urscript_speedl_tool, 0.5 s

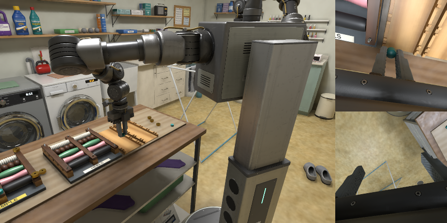R 379 129 1166, 0 100 0, -93 0 -36, 110. L -204 474 830, 0 100 0, 66 0 75, 18. Base. Camera 582, 0 40 92, 100 -1 0

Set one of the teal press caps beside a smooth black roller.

speedl(in_tool([0.000, 0.000, 0.000, 0.00, 0.00, 0.00]), a=5) # right
rq_move(0) # right
speedl(in_tool([0.006, -0.234, -0.005, 0.00, 0.00, 0.00]), a=5) # left
rq_move(255) # left
set_base([0.000, 0.000, 0.000])
